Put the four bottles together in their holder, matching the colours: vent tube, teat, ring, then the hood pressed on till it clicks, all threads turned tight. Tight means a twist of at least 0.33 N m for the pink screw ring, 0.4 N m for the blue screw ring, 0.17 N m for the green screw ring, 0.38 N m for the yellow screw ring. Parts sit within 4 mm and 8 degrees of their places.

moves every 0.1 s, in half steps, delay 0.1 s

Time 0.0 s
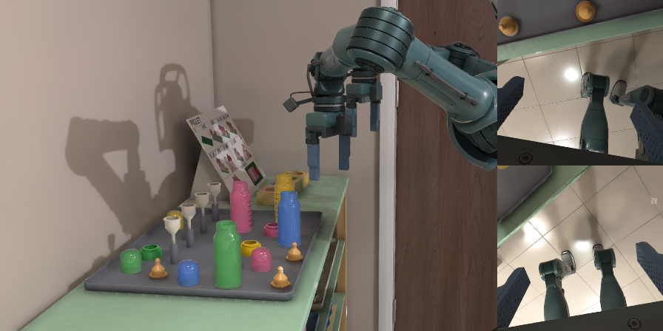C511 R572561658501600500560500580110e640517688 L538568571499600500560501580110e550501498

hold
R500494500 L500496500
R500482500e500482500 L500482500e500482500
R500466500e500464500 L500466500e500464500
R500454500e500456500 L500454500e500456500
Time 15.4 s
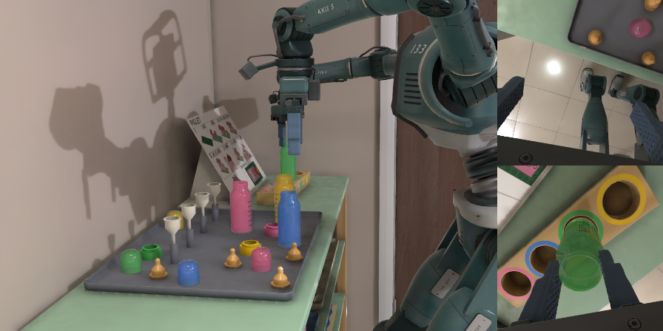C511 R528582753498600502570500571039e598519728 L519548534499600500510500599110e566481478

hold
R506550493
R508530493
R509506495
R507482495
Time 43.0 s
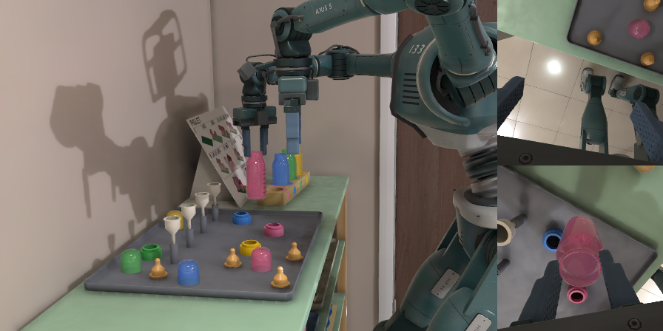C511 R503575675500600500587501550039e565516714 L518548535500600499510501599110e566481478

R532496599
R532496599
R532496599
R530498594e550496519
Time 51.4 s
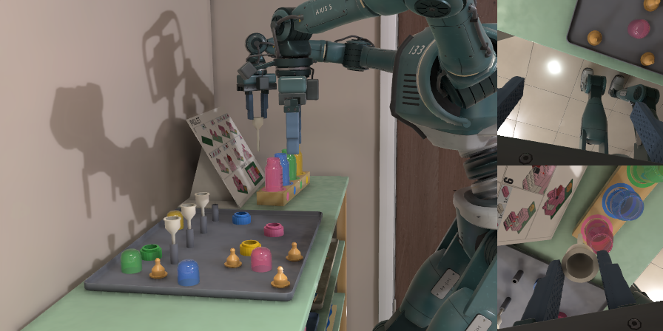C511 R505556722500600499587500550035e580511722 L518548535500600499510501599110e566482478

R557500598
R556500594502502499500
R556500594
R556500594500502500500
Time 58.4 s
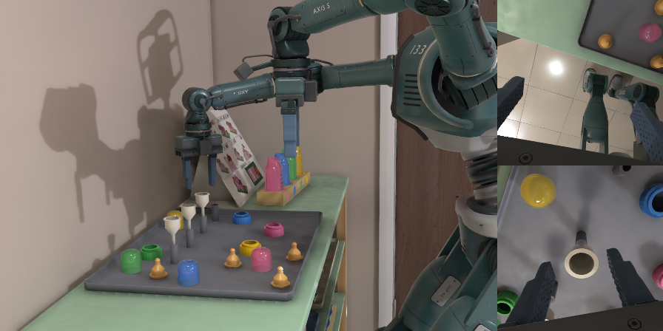C511 R466589639500600500587500550054e536524666 L516548527500600499511501599110e564481471

hold
hold
hold
hold
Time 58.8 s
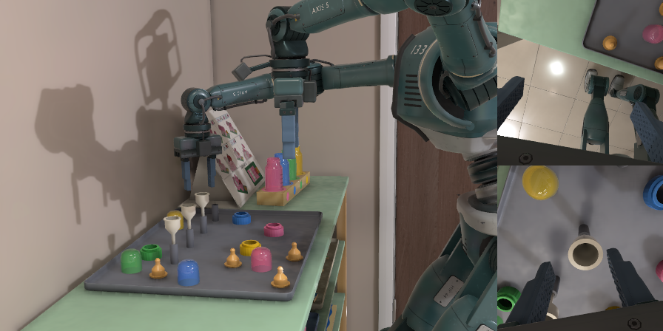C511 R466589637500600500587500549054e536524663 L516548525500600499511501599110e563482467

hold
hold
hold
R503510503
R508520503
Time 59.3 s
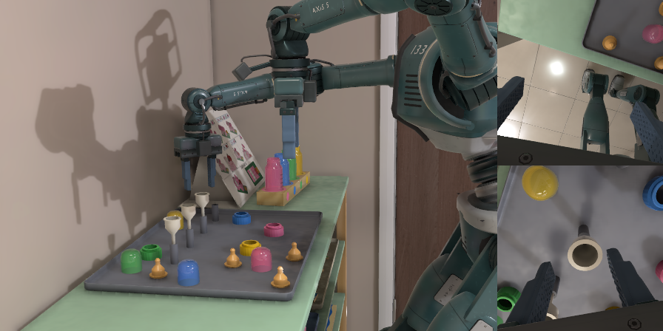C511 R466589637500600500587500549054e536524663 L516548525500600499511501599110e563481468

R508524503
R503520503
R500512500
R500504500
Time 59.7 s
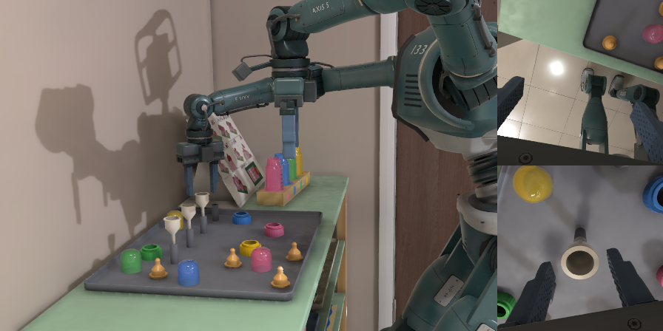C511 R468594638500600500587500549054e537526664 L516548525500600499511501599110e563481468

hold
R500500500
R500500500500500500479
hold
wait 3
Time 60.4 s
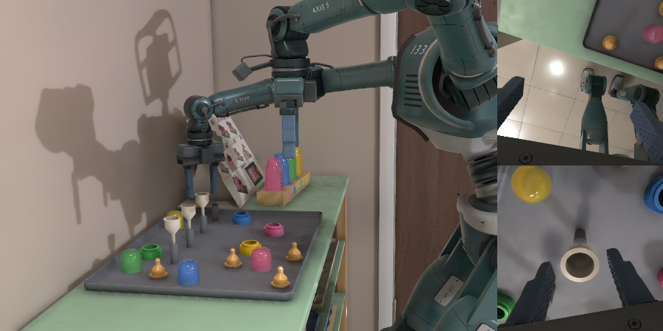C511 R468594638500600500587500549054e537527664 L516548525500600499511501599110e563481468

hold
hold
hold
R500496500
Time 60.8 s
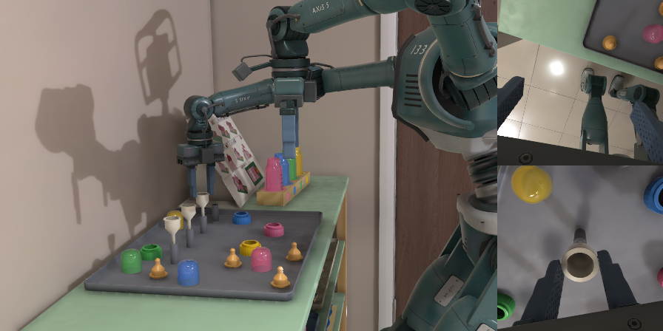C511 R468594638500600500587500549036e537527664 L516548525500600499511501599110e563481468

R500472500
R500444500
R505420509
R512408521
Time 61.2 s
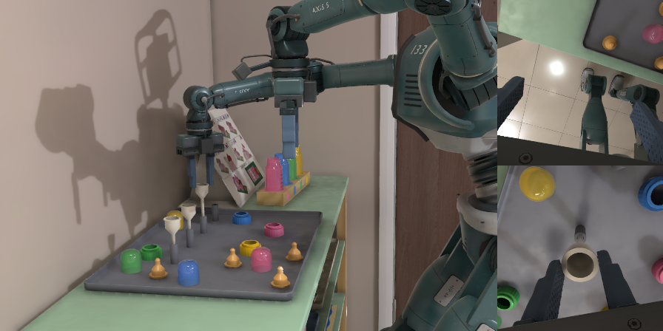C511 R468586638500600500587500550035e537524665 L516548525500600499511501599110e563481468

R525422548
R540446575
R547464589
R550474590500502500500
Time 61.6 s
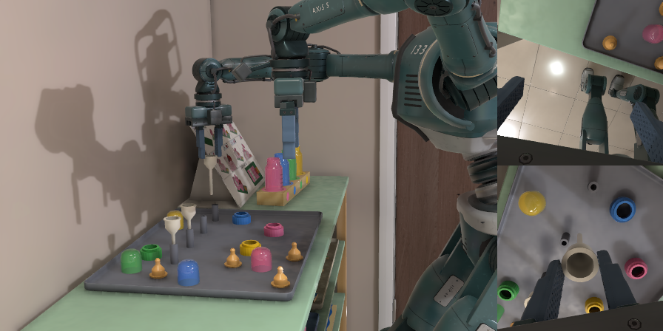C511 R474571651500600500587500549035e542515678 L516548525500600499511501599110e563482467

R550476592
R551476594
R548476591
R550476590
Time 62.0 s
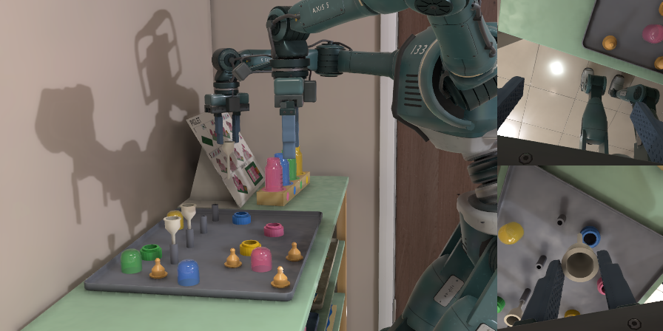C511 R485565671499600500587500549035e555513694 L516548525500600499511501599110e563482467

R550476592
R550476592499502498500
R549476593
R549478593
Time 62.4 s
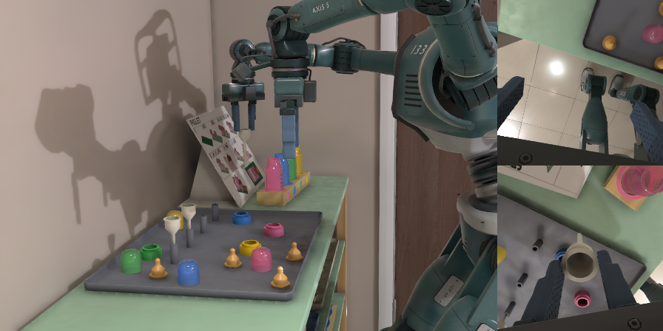C511 R496560692500600500588500548035e568512705 L516548525500600499511501599110e563482467

R551480594
R550484592e554494524
R550490592
R549496595500502500500
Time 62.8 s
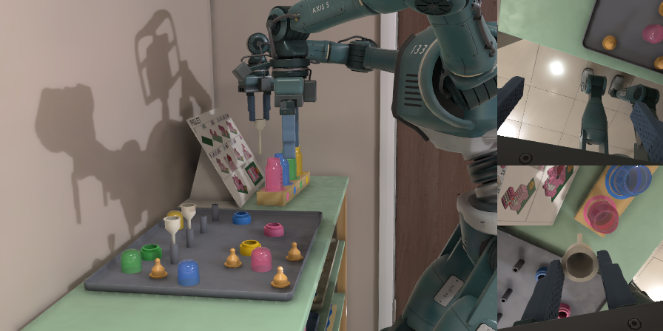C511 R507556712500600500588500548035e580511712 L516548525500600499511501599110e563481467

R549500595
R552500596
R551500594
R550500592
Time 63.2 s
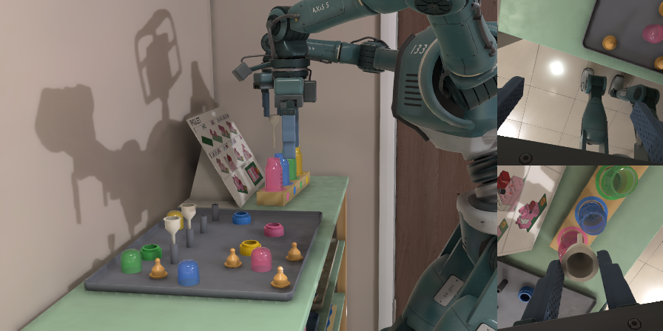C511 R518556733500600499588500547035e589512715 L516548525500600499511501599110e563481467

R546502587502502499500
R543502578
R529508553
R515514527
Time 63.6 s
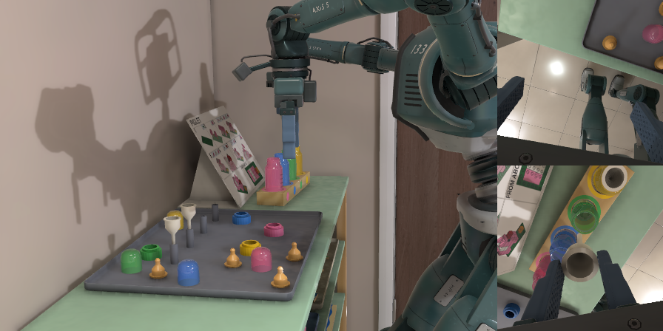C511 R527556751500600500589500546035e592513716 L516548525500600499511501599110e563481467

R504512511
R501504504
hold
hold
R497526497
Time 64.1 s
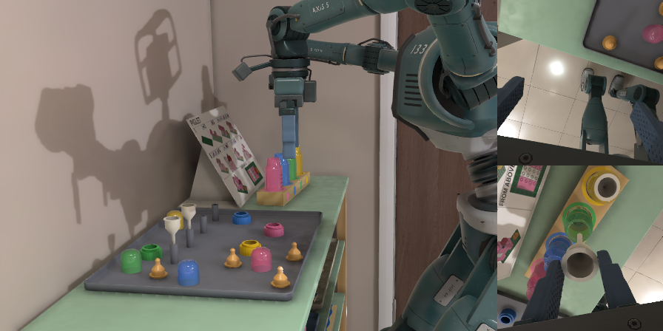C511 R528558754500600500588500547035e592514716 L516548525500600499511501599110e563481467

R494556496
R497580499
R497590499
R500584500
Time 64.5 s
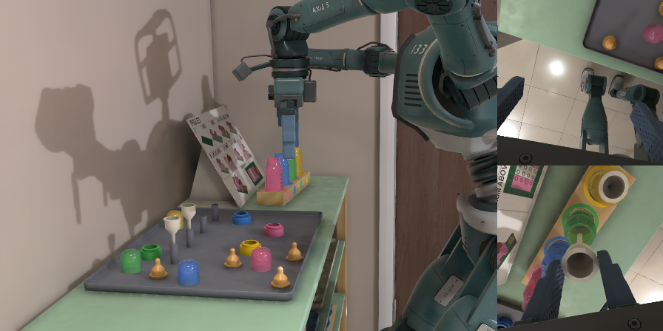C511 R528568753500600500589500547035e593516716 L516548525500600499511501599110e563481468

R500568500
R500548500
R498532501
R498518501
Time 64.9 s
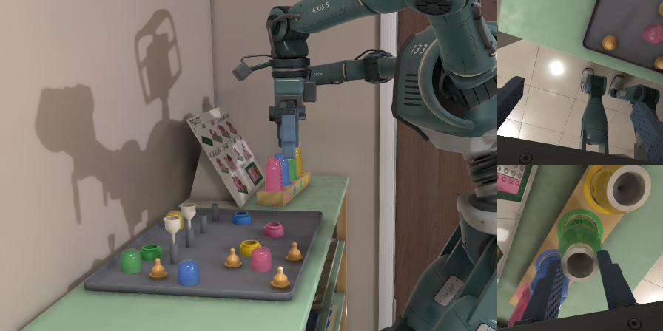C511 R528584753500600500589500546035e592520716 L516548525500600499511501599110e563481468

hold
hold
R500502500
R500500500500500500518
hold
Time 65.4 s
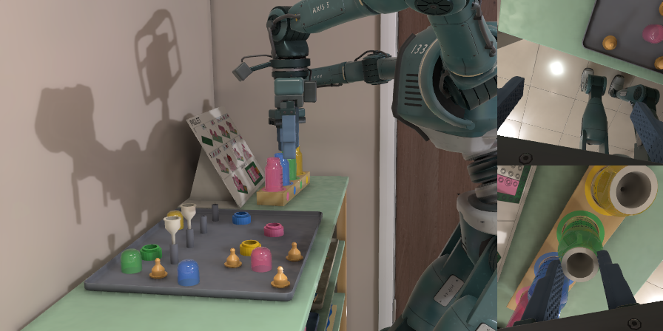C511 R527586753500600500589500546035e592521716 L516548525500600499511501599110e563481468

hold
R502498499
R501496497
R494478490e503486503
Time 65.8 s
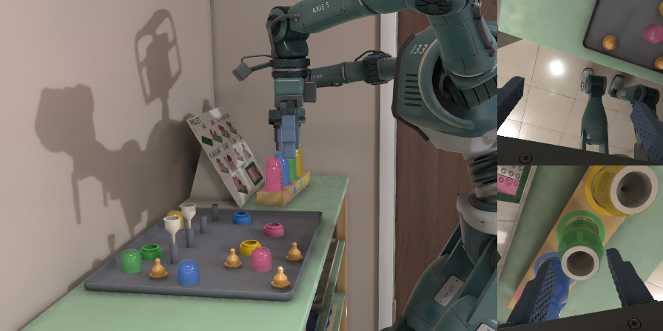C511 R528586753500600500589500546053e592521716 L516548525500600499511501599110e563481467

R486462475
R469468448500502500500
R455484421500504500500
R448496409
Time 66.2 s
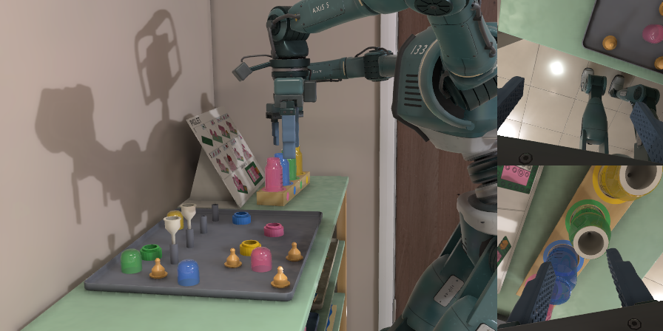C511 R524580747500600500589500546053e593518716 L516548525500600499511501599110e563481468

R447500407498502501500
R447500407498504501500
R447500407
R449502406500502500500
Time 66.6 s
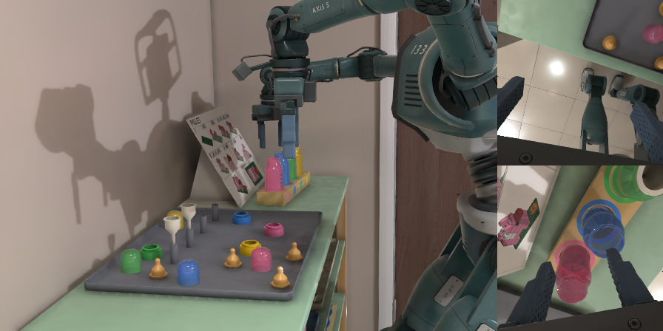C511 R513579727500600500590500544053e587518715 L516548525500600499511501599110e563481468

R449504406500504500500e450496483
R447506407e447496480
R448508409500502500500e445500474
R448512409500504500500e441504469
